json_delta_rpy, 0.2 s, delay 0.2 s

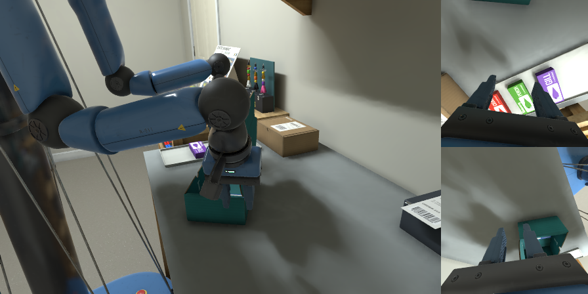R 470 -279 133, 8 34 -94, -97 25 1, 34. L 463 208 106, 0 -1 -100, -93 36 -1, 70. Base. Camera 436 -778 449, 1 93 -38, 100 -4 -6

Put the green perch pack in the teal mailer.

{"left": {"position": {"x": -3.0, "y": 31.9, "z": -0.9}, "rotation": {"roll": -0.1, "pitch": 0.0, "yaw": 13.4}}}
